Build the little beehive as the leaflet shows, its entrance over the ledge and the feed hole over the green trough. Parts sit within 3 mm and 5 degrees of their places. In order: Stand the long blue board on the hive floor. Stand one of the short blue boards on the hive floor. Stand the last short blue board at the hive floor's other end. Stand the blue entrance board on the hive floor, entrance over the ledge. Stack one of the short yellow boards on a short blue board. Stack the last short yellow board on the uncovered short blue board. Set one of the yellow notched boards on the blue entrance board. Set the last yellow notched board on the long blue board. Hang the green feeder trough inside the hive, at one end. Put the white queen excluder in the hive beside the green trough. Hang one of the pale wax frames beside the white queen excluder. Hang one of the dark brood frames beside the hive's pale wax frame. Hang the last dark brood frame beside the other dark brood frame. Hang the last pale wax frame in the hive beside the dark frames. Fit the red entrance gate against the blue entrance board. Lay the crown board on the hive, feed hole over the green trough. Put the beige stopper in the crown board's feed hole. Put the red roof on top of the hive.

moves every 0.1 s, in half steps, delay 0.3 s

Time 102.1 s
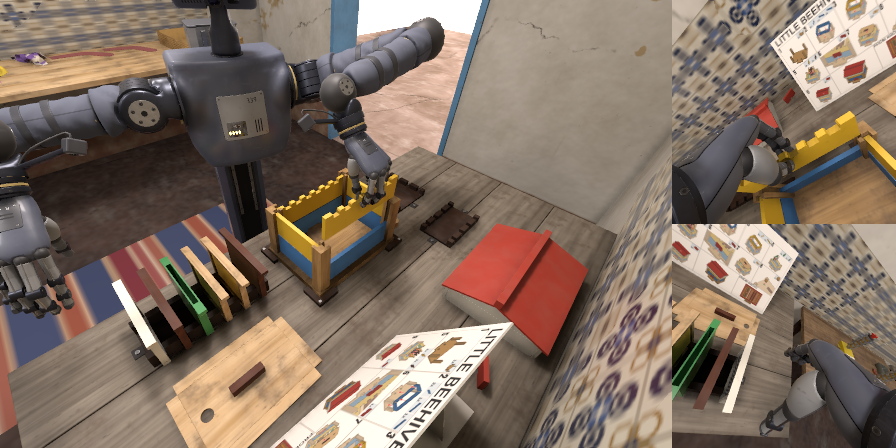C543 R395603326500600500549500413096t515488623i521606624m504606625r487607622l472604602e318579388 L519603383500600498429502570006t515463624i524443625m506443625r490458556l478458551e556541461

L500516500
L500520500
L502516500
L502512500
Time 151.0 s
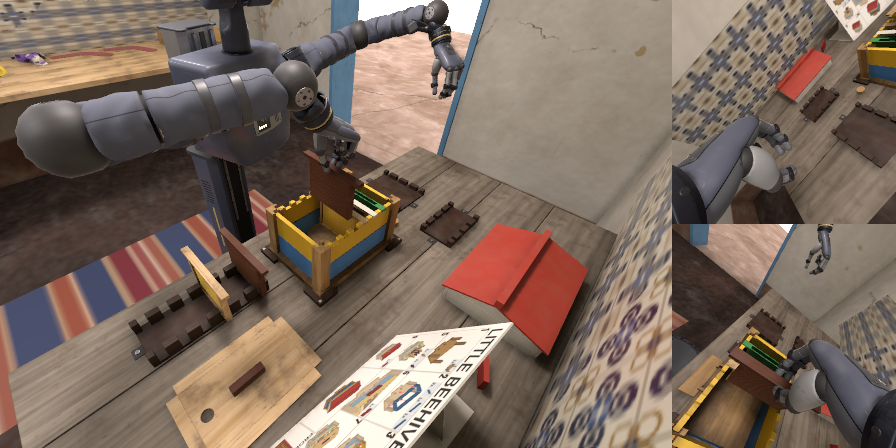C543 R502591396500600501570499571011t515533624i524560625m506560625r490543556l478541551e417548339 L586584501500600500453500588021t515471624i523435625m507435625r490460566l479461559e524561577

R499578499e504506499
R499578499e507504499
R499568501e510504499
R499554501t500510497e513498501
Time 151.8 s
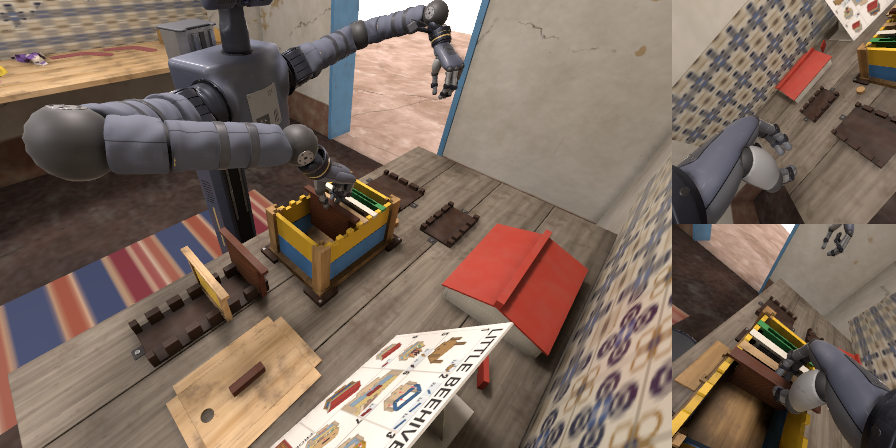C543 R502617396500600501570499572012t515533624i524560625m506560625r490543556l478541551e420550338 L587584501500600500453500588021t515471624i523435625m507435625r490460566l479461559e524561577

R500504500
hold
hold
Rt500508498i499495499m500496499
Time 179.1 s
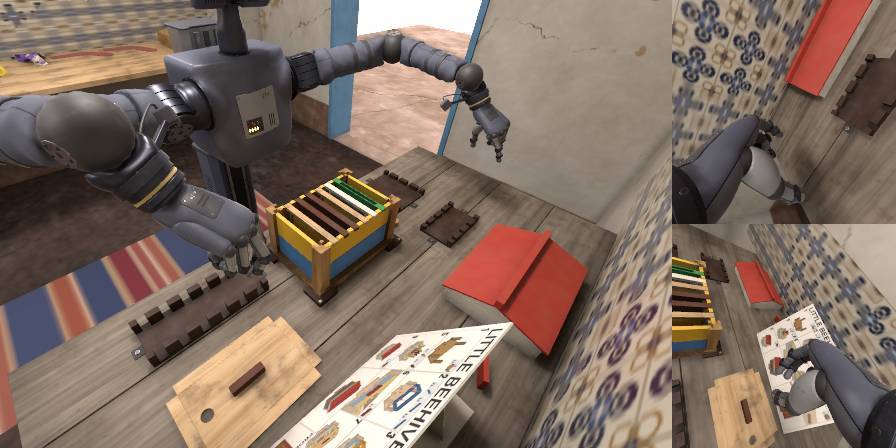C543 R462584318500600500599500489022t515529624i524565626m506566626r490540566l479539560e365552352 L620612453529595514455501589059t515503625i515403625m506457574r490460566l479461559e555562533

L501500498 B500500431
B500500428
L498500499 B500500425
B500500423
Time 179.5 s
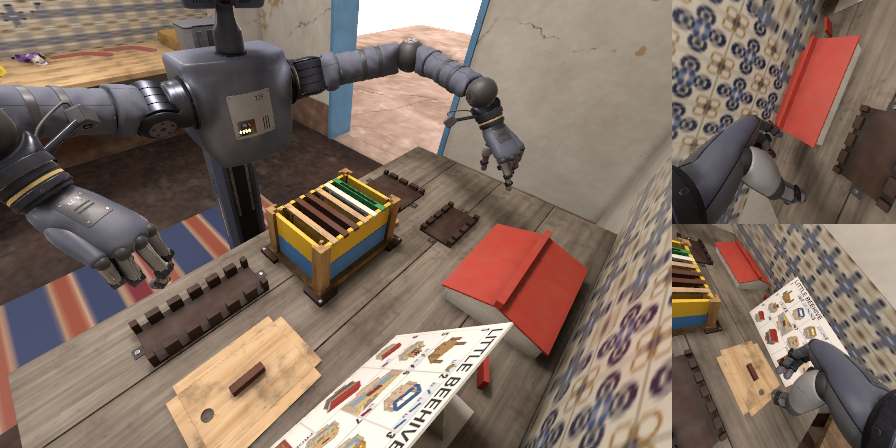C543 R431584314500600500595500470022t515529624i524565626m506566626r490540566l479539560e342552367 L612612416531595508473501596059t515503625i515403625m506457574r490460566l479461559e564562506

R498500502 B500500421
B500500419
B500500417
B500500416
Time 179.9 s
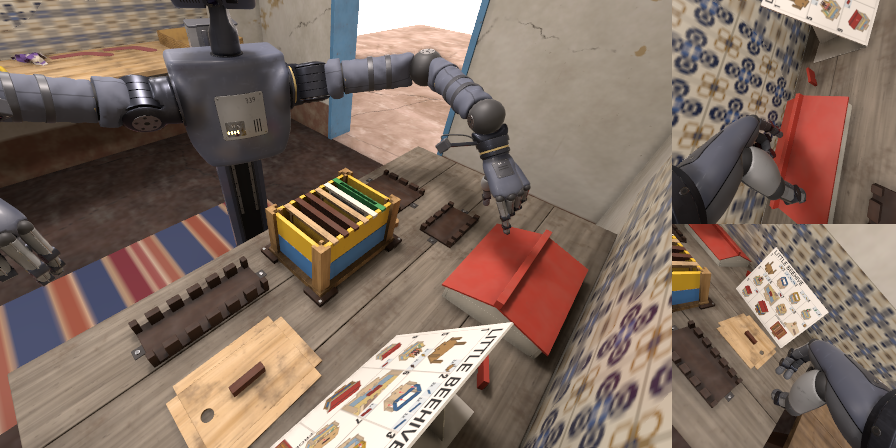C543 R393584317500600500586500449022t515529624i524565626m506566626r490540566l479539560e319552390 L593612374532595501497501600059t515503625i515403625m506457574r490460566l479461559e568562473

L498498500 B500500416
B500500416
B500500415
B500500415
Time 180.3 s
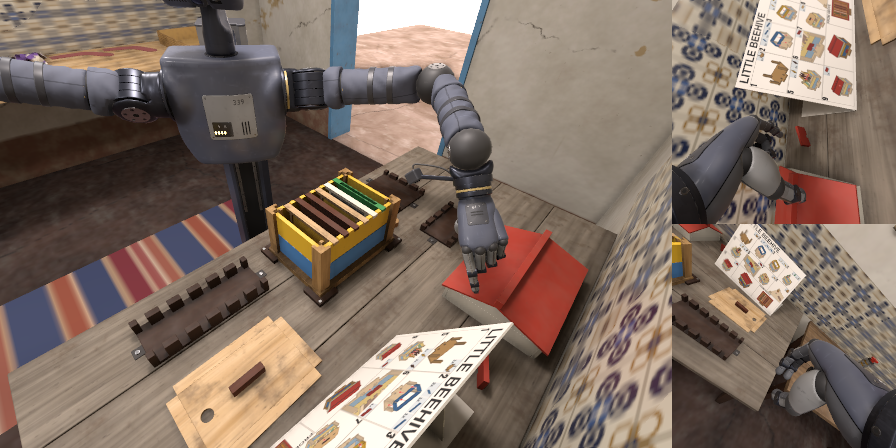C543 R354584331500600500570500428022t515529624i524565626m506566626r490540566l479539560e300552421 L562612336531595492522500598059t515503625i515403625m506457574r490460566l479461559e562562437

B500500416
B500500417
B500500418
B500500420
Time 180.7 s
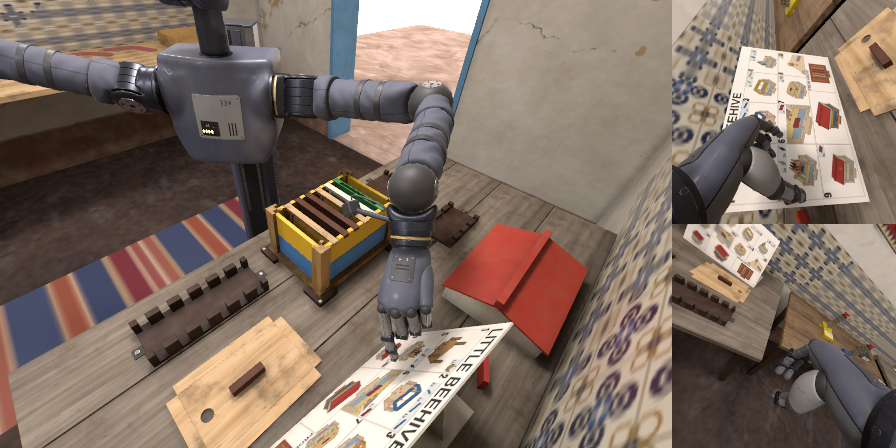C543 R320584355500600500549500413022t515529624i524565626m506566626r490540566l479539560e291552456 L521612306528595485547500588059t515503625i515403625m506457574r490460566l479461559e548562403

B500500422
B500500424
B500500427
B500500430
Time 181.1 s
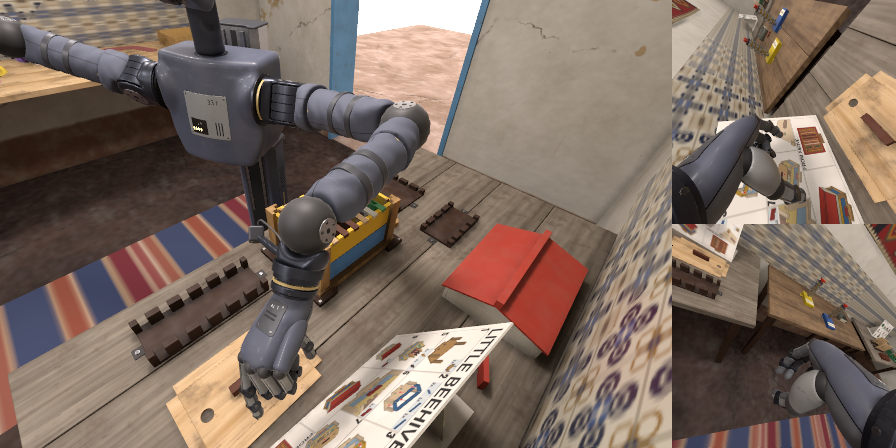C543 R293584386500600500526500403022t515529624i524565626m506566626r490540566l479539560e290552490 L476612288524595478567500574059t515503625i515403625m506457574r490460566l479461559e526562376

L503500500 B500500434
B500500437
R501498498 B500500440
B500500444
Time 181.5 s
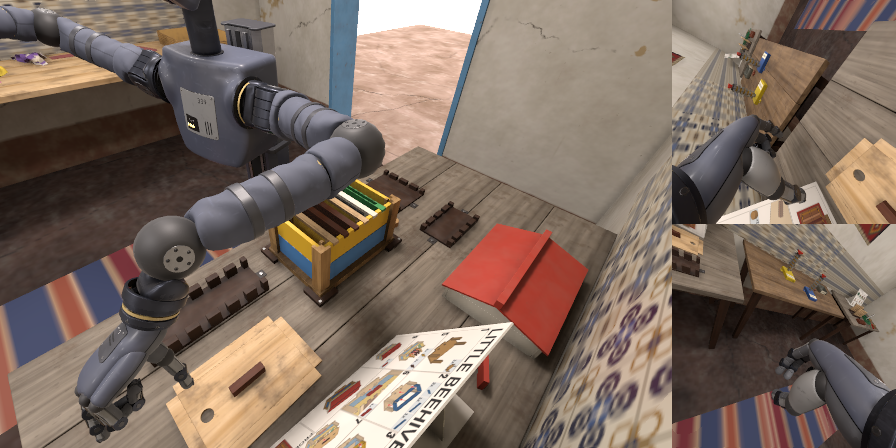C543 R277584418500600500504500400022t515529624i524565626m506566626r490540566l479539560e297552519 L433612282518595473582500557059t515503625i515403625m506457574r490460566l479461559e503562357

B500500449
B500500453
R501500498 L503500499 B500500457
B500500462
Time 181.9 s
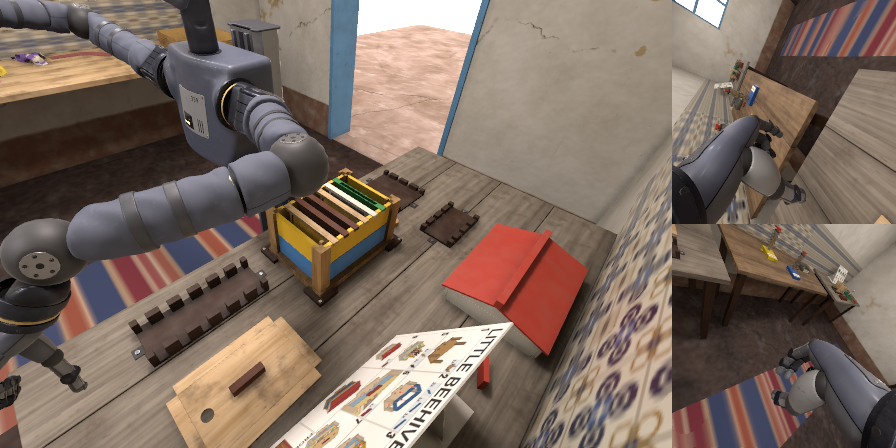C543 R269584446500600500486500401022t515529624i524565626m506566626r490540566l479539560e306552541 L398612284513595470591500542059t515503625i515403625m506457574r490460566l479461559e481562346

B500500467
B500500472
L502500501 B500500478
B500500483
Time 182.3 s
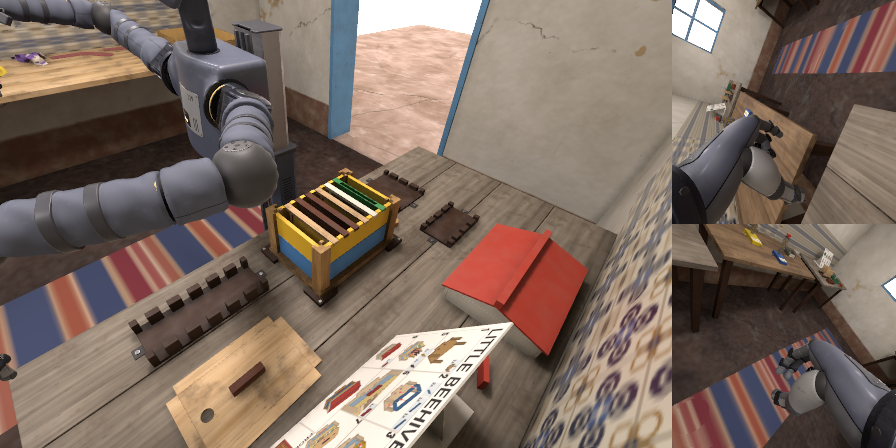C543 R267584466500600500473500404022t515529624i524565626m506566626r490540566l479539560e315552555 L374612289509595469596500530059t515503625i515403625m506457574r490460566l479461559e465562340

R501500496 L503500499 B500500488
L503500499 B500500493
B498500498
B491500500
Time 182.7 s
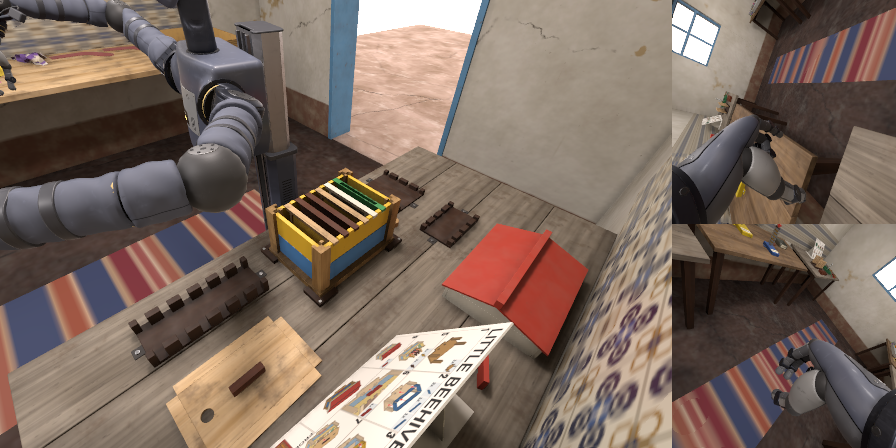C543 R266584477500600500467500406022t515529624i524565626m506566626r490540566l479539560e320552561 L363612293507595468597501523059t515503625i515403625m506457574r490460566l479461559e458562338

B481500500
B469500500
B458500501
B449500501
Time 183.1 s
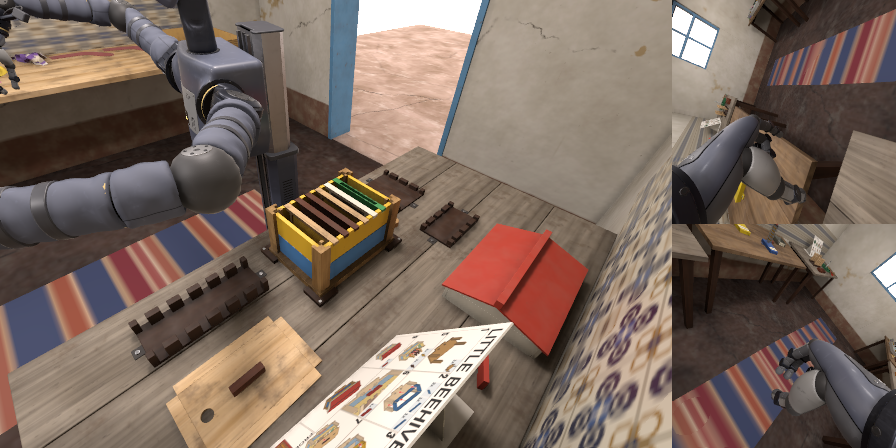C543 R268585479500600501466501406022t515529624i524565626m506566626r490540566l479539560e323552564 L363613294507595469597500523059t515503625i515403625m506457574r490460566l479461559e461562341

B443500500
B439500500
B437500500
B437500501
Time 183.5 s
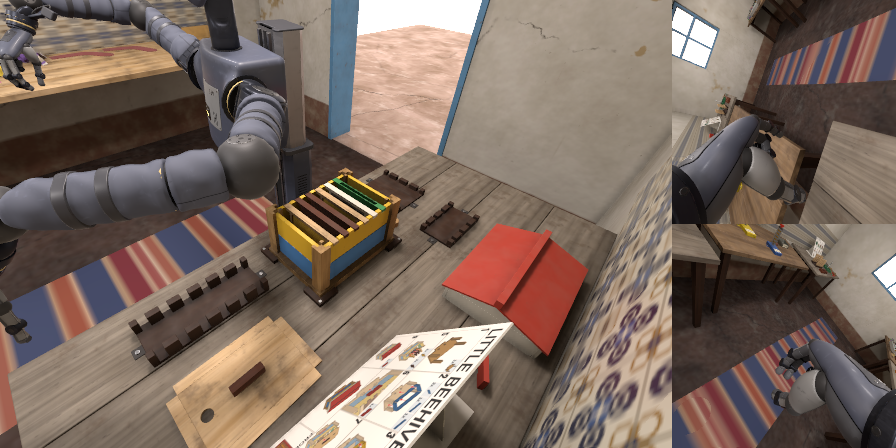C543 R285584490500600501466501406022t515529624i524565626m506566626r490540566l479539560e341552576 L380612306507595469597500523059t515503625i515403625m506457574r490460566l479461559e478562353

B438500501
B442500500
B449500500
B458500500
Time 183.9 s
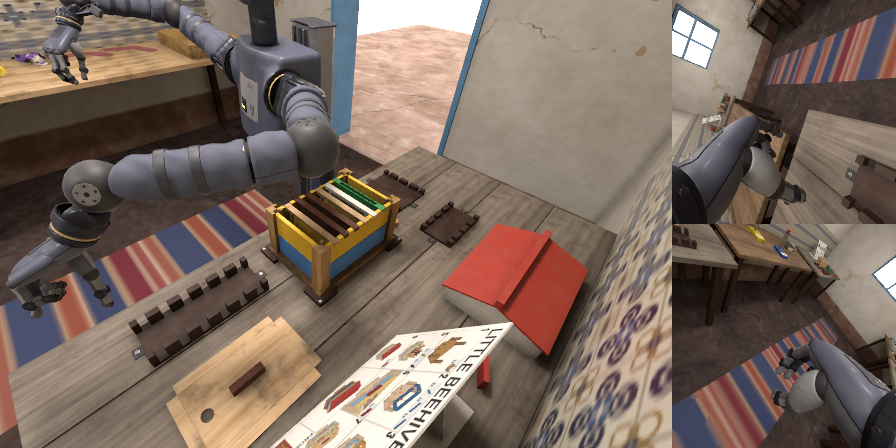C543 R308584506500600500466500406022t515529624i524565626m506566626r490540566l479539560e364552592 L403612322507595468597501523059t515503625i515403625m506457574r490460566l479461559e501562369

B467500500
B478500500
B490500500
B498500504
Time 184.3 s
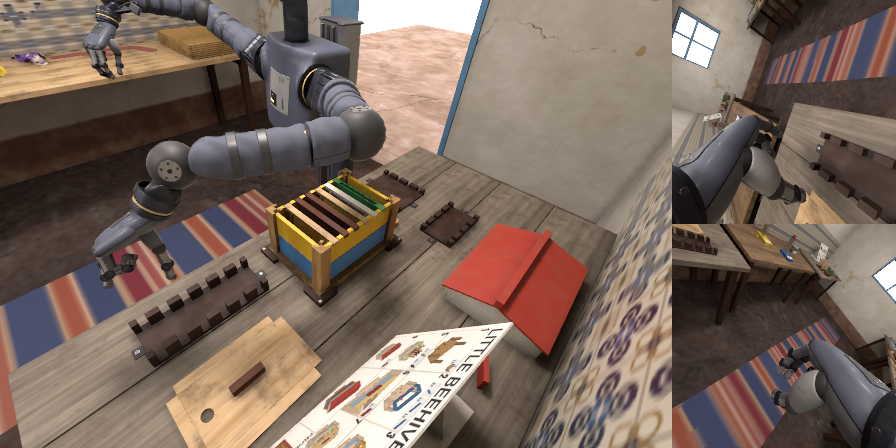C543 R325584519500600500466500406022t515529624i524565626m506566626r490540566l479539560e380552604 L421612335507595468597501523059t515503625i515403625m506457574r490460566l479461559e517562380

B500500513
B500500525
L507498498 B500500537
R505496498 B500500547
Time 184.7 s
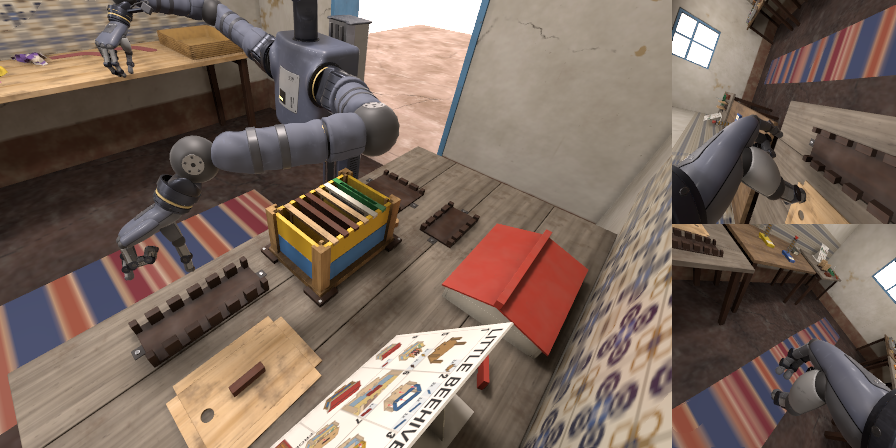C543 R328584520500600500467500406022t515529624i524565626m506566626r490540566l479539560e380552604 L425612337507595468597501524059t515503625i515403625m506457574r490460566l479461559e521562382

L503500497500498500500 B500500556
L501502498 B500500563
B500500569
R503498499 B500500573
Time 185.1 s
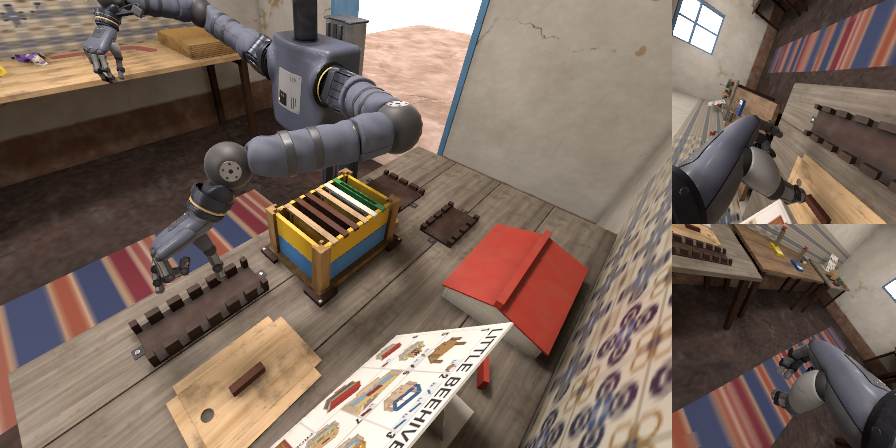C543 R330584500500600500479500402022t515529624i524565626m506566626r490540566l479539560e370552588 L448612330511595470593501535059t515503625i515403625m506457574r490460566l479461559e540562388

B500500575
B500500576
B500500575
B500500572
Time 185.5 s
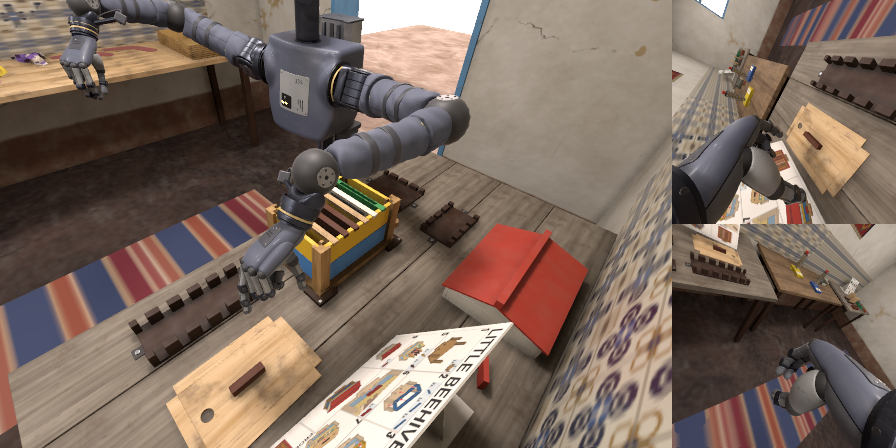C543 R337584466500600500500500400022t515529624i524565626m506566626r490540566l479539560e357552559 L490612325518595473583500555059t515503625i515403625m506457574r490460566l479461559e568562403

B500500566
B500500559
R498500501 B500500551
B500500542
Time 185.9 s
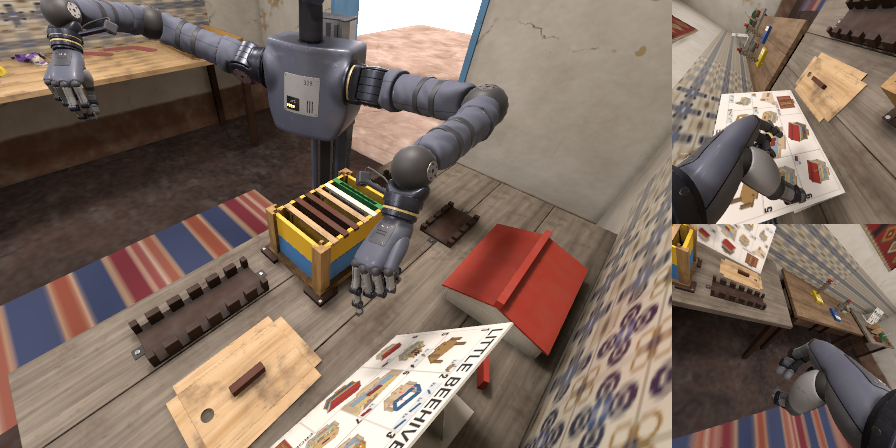C543 R353584432500600501523501403022t515529624i524565626m506566626r490540566l479539560e352552529 L534612330523595478569500573059t515503625i515403625m506457574r490460566l479461559e592562423

R497500502 B500500531
L496500500 B500500520
R498500504
L496498500
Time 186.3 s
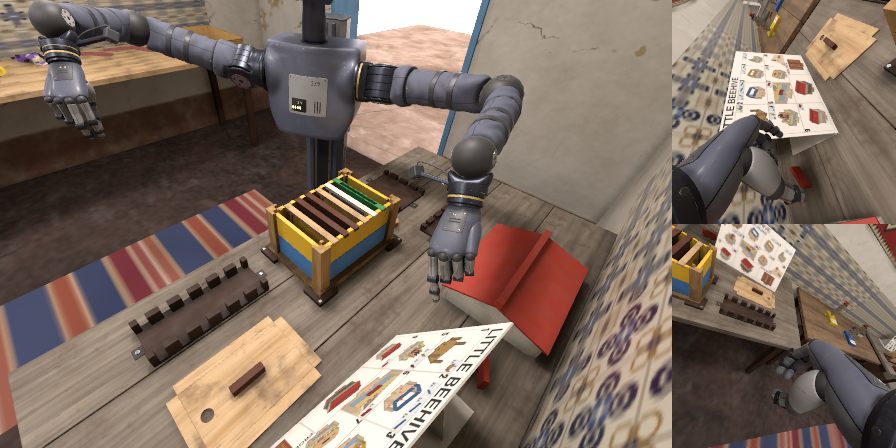C543 R368584413500600500537501407022t515529624i524565626m506566626r490540566l479539560e352552511 L561612339526595481557501582059t515503625i515403625m506457574r490460566l479461559e603562437

R497502502 L497498499
hold
hold
hold
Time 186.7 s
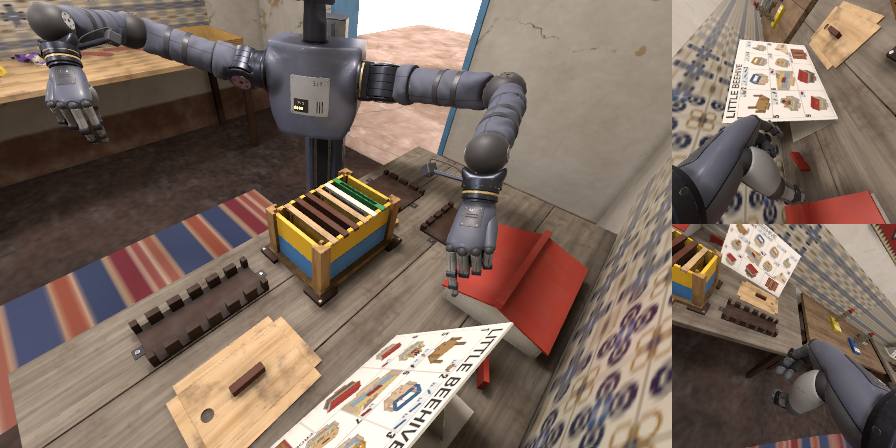C543 R370584411500600500539500408022t515529624i524565626m506566626r490540566l479539560e352552509 L565612341527595482555500583059t515503625i515403625m506457574r490460566l479461559e604562439

L511500498499498498500
L525500495498496497500
L554500489495492491500
L581502485492488486500
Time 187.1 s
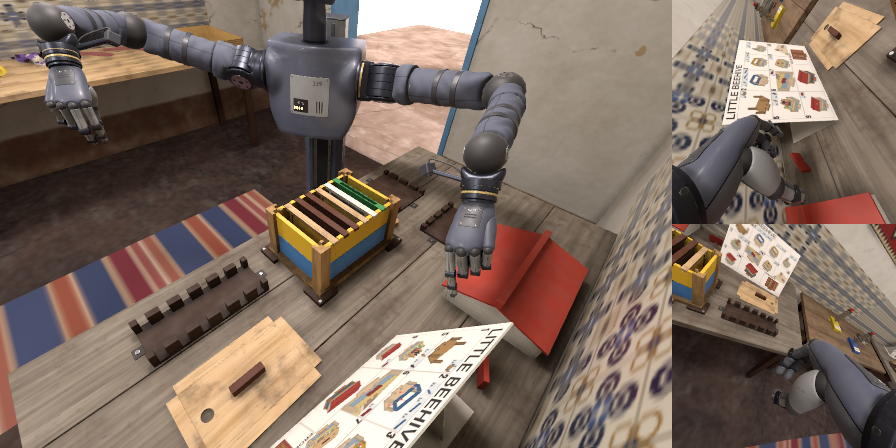C543 R369584411500600500539500408022t515529624i524565626m506566626r490540566l479539560e352552509 L565612341527595482555500583059t515503625i515403625m506457574r490460566l479461559e604562439

L596504481491486484500
L590510475491486484500
L553532460491486484500e483498480
L512556445493486483500e459500450
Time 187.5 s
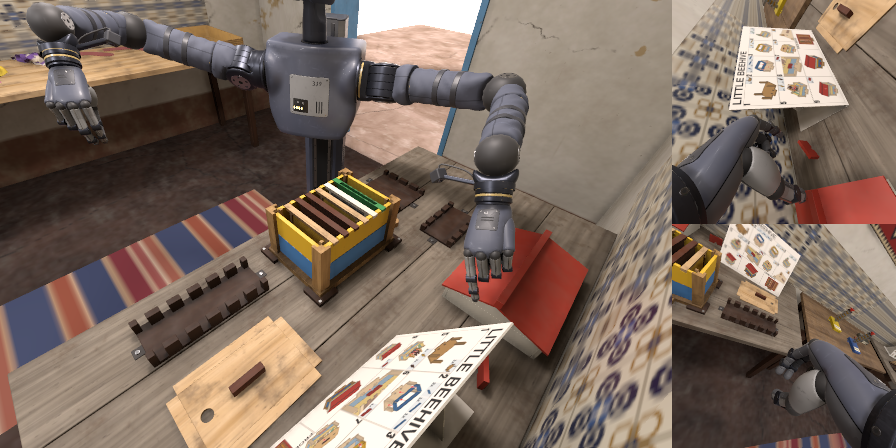C543 R369584411500600500539500408022t515529624i524565626m506566626r490540566l479539560e352552509 L579612338536591480549500587059t515503625i515403625m506457574r490460566l479461559e606564441

L478570434493488483500
L459578434494488485500
L455582438495490487500
L457578446496492489500
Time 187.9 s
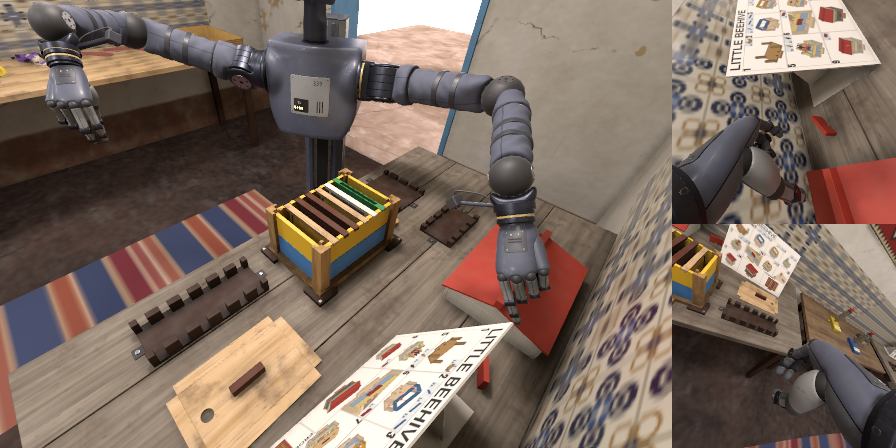C543 R369584411500600500539500408022t515529624i524565626m506566626r490540566l479539560e352552509 L589621328548585479539500592059t515503625i515403625m506457574r490460566l479461559e599566432

L470558464496494493500
L484534484
L493514495497500499500
L497504499
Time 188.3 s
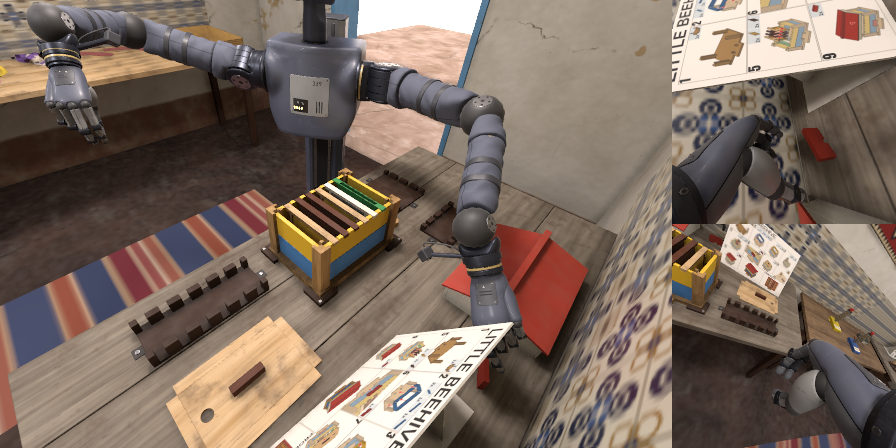C543 R369584411500600500539500408022t515529624i524565626m506566626r490540566l479539560e352552509 L580638315557580481533499594059t515503625i516403625m506457574r490460566l479461559e583573419

hold
hold
L498504501
L498508501
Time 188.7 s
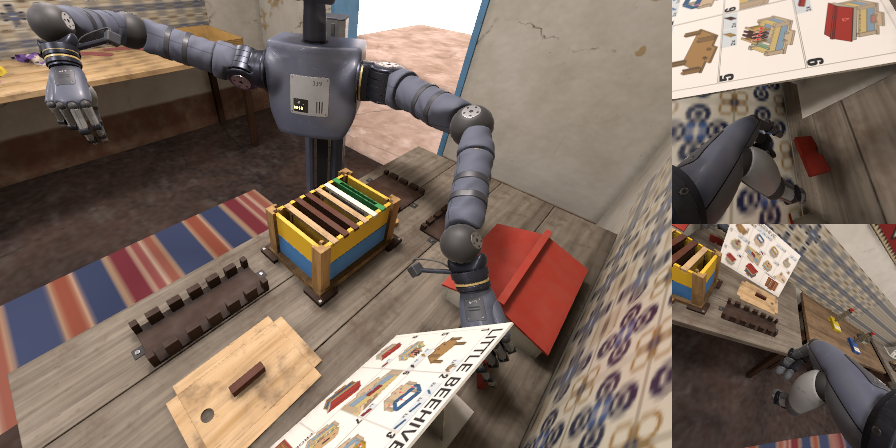C543 R369584411500600500539500408022t515529624i524565626m506566626r490540566l479539560e352552509 L579641314558579480532501595059t515503625i516403625m506457574r490460566l479461559e582575418

L500518500
L499528498e489510493
L497534499e485508490
L497530499e488514491
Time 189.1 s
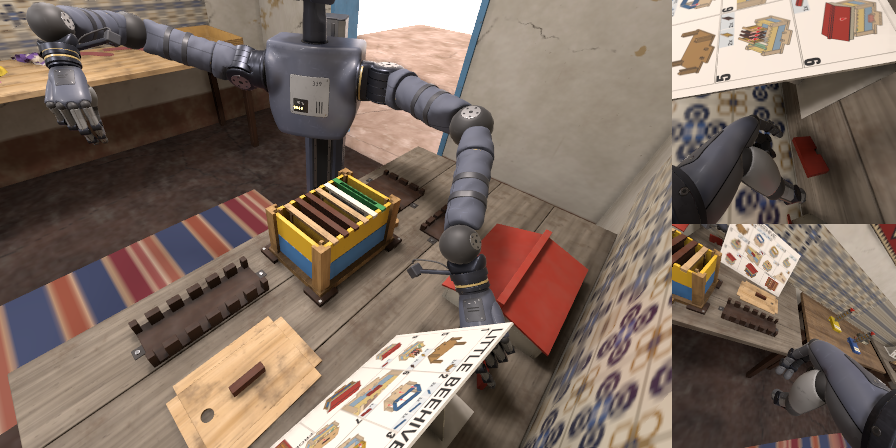C543 R369584411500600500539500408022t515529624i524565626m506566626r490540566l479539560e352552509 L579642314558579480532501595059t515503625i516403625m506457574r490460566l479461559e582576418

L497522499
L500512500
hold
hold
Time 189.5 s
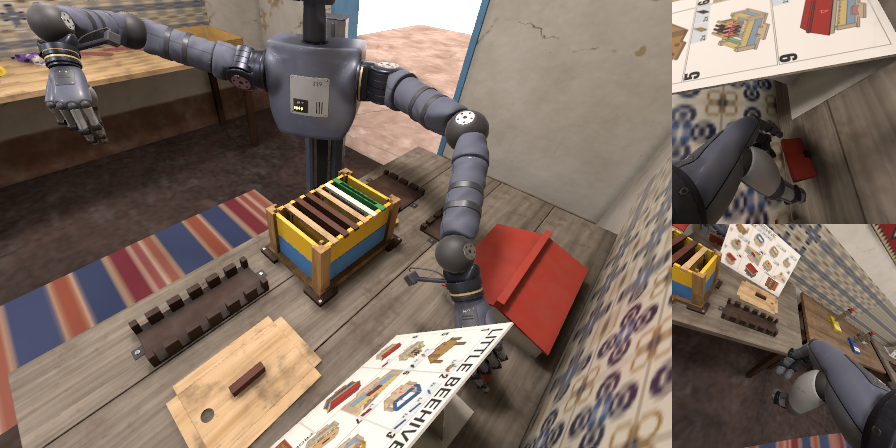C543 R369584411500600500539500408022t515529624i524565626m506566626r490540566l479539560e352552509 L578649314558579480532500595059t515503625i516403625m506457574r490460566l479461559e579578417

Lt500497500i500505500
Lt500489500i500512500
Lt500495501i500506501
Lt500500499i500502500
Lt500498500i500503500
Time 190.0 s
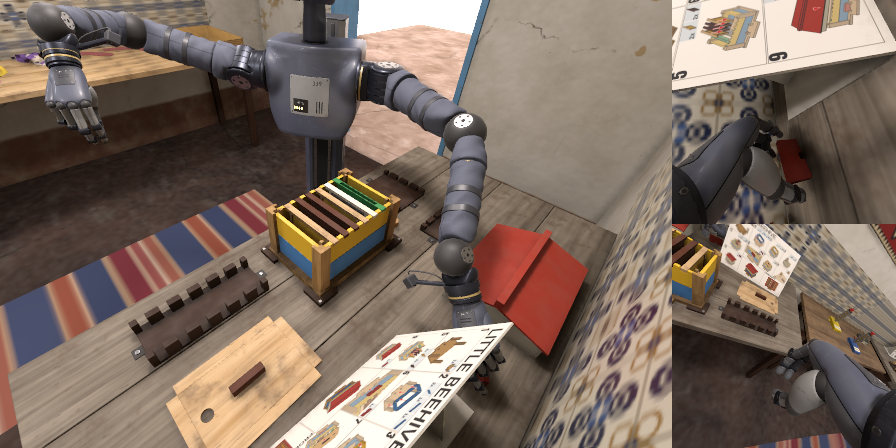C543 R369584411500600500539500408022t515529624i524565626m506566626r490540566l479539560e352552509 L578650314558579480532501595055t515501625i516406625m506457574r490460566l479461559e579579417

Lt500498499i500503499
Lt500496500
Li500504500
Lt500488500i500513500m500500497r500500498l500499498
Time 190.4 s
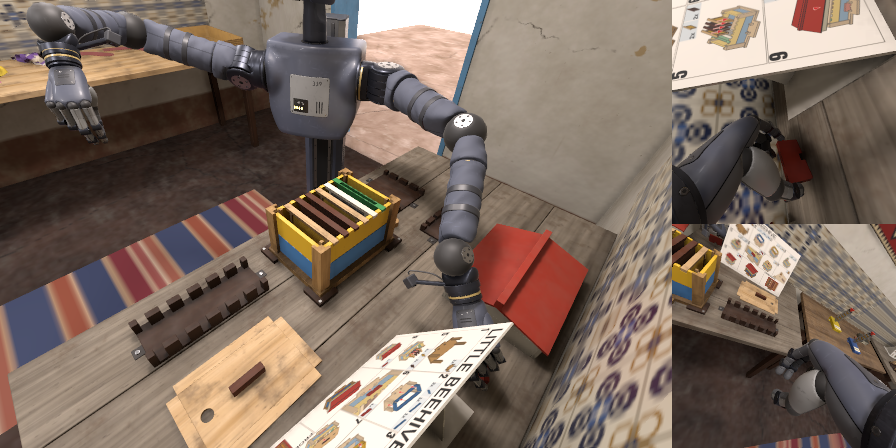C543 R369584411500600500539500408022t515529624i524565626m506566626r490540566l479539560e352552509 L579650314558579480532501595046t515496625i516413625m506457574r490460566l479461559e579579417

Lt501480499i501521499r500500497l501500497
L500498500i501519499m500500497l501500497
L500490500m500500497r500500497l501499498
L499474503t500484500i501515499m500500497r500500497l501500498
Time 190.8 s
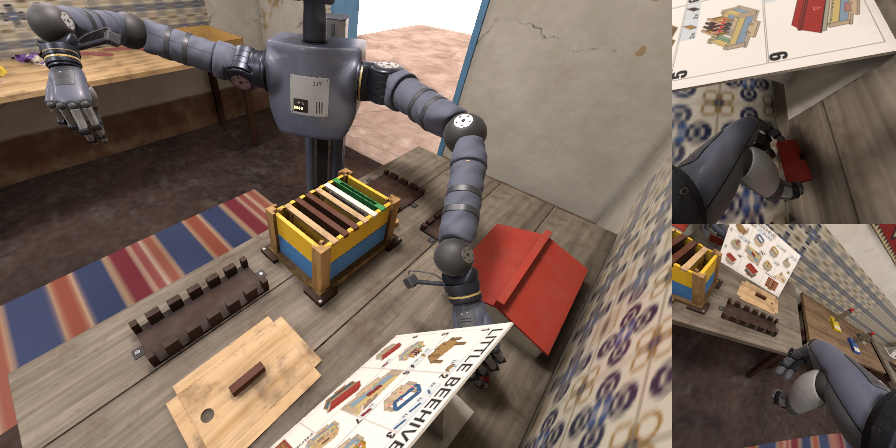C543 R369584411500600500539500408022t515529624i524565626m506566626r490540566l479539560e352552509 L579650314558579480532501595044t515495624i515415625m506457572r490460564l479461558e579579417

L500446512500502500500t500486500i501514499m500500497l500500498
L498420524t500487500i501513499m500500497r500500497l500500498
L497412546502504499500m500500497l500500498
L495416563502506499500m500500497r500499497l500499498e563446551
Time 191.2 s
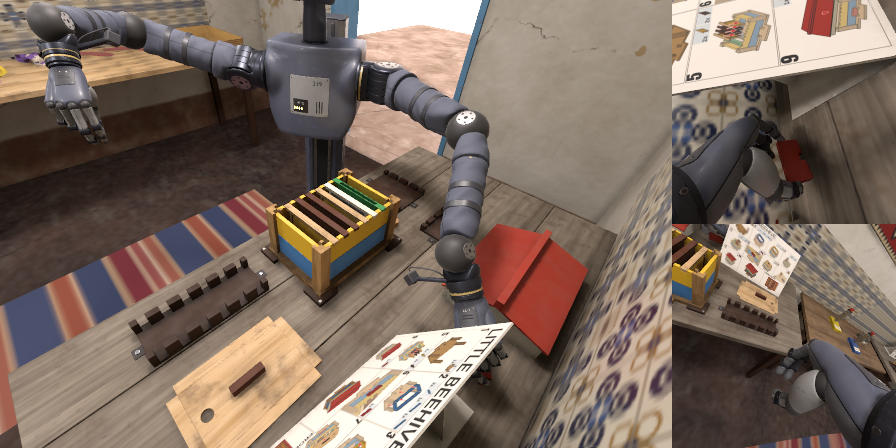C543 R369584411500600500539500408022t515529624i524565626m506566626r490540566l479539560e352552509 L578644315558579480533501594044t515495624i515415625m506457568r491460561l479460555e582575418

L495420575500506500500m500500497l500499498
L494424577501506502500
L495428582503506501500i501512500m500499499r499499499l500499499
L491436587502506499500
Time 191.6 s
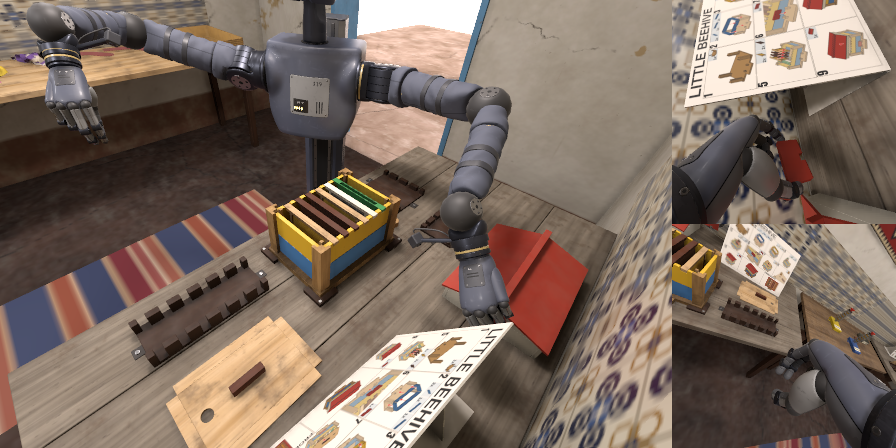C543 R369584411500600500539500408022t515529624i524565626m506566626r490540566l479539560e352552509 L577625327557579477536501593044t515495624i515415625m506456564r491459558l479459552e596565429

L480456593502508499500
L467476598503510501500t500484500i501516499m500499499r500499499
L451492594503510501500t500481499i501518498e530506543
L437498586500510500500i501519498r500499499e513500522
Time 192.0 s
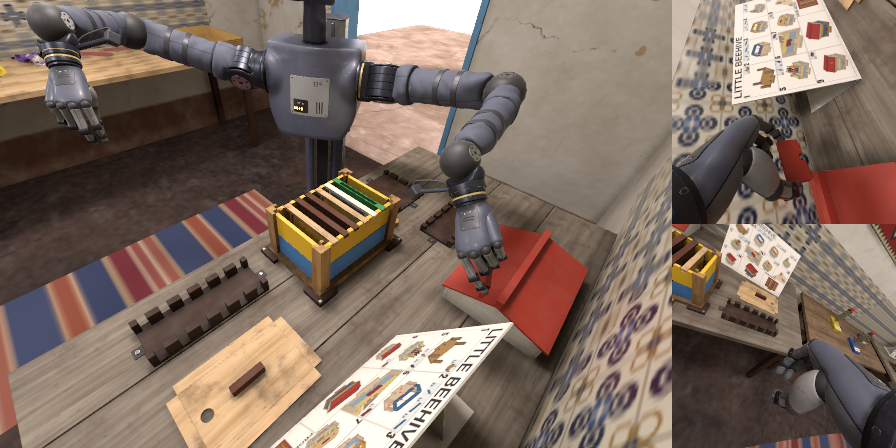C543 R369584411500600500539500408022t515529624i524565626m506566626r490540566l479539560e352552509 L575611346556579474542501591045t515495625i515415626m506456563r490458557l478458551e608563443

L423502575502510499500t501480499i501519498e502494503
L415504568503508501500t501482499i501518498e488488484
L410502564503508501500t501483499i501517499
L411502562502510499500t501484499i501516499
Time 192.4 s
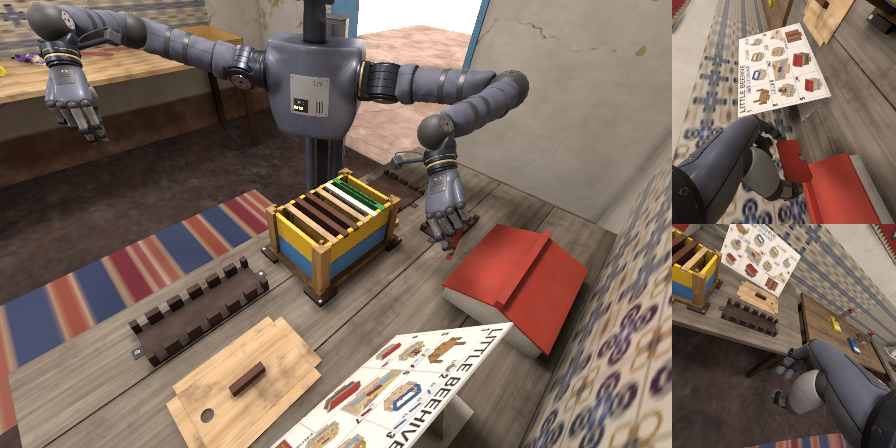C543 R369584411500600500539500408022t515529624i524565626m506566626r490540566l479539560e352552509 L561610365554579469549501587045t514494625i515415625m506455562r490458556l478458551e612564449

L411502562500510500500t501485499i501515499
L412500563501508502500i501514499e457470454
L412500563503508501500t501487500i501513499e446464448
L411500562502510499500t501488500i501511499e437464444
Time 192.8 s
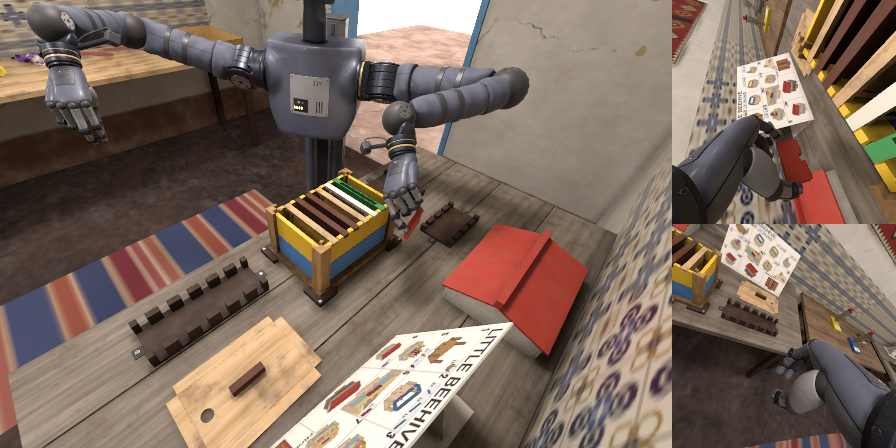C543 R369584411500600500539500408022t515529624i524565626m506566626r490540566l479539560e351552509 L542610379551579465555501583045t515495624i515415625m506455562r490457556l478458551e606560442

L411500562500510500500t501490500i501510500e426466441
L411500562500510500500t501491500i501509500e414466441
L412500563501510502500t500492500i500507500m500500501e405470445
L412500563501508502500i500508500r500500501e393472449
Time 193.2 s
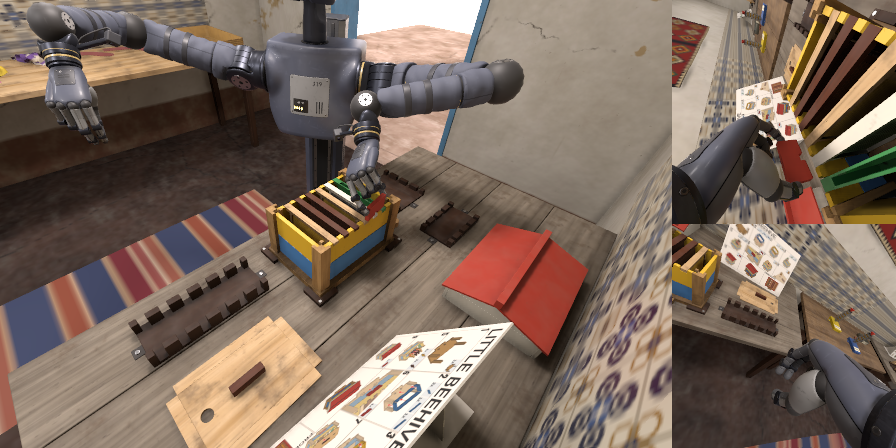C543 R369584411500600500539500408022t515529624i524565626m506566626r490540566l479539560e352552509 L522610393549579462561500579045t515495624i515415625m506455562r490457556l478458551e592552430

L413500561502508499500t500491500i501509500e383474455
L413500561502510499500t500490500i501510500e379480464
L416500558500510500500r500499499e383484474
L425502553500508500500t500489500
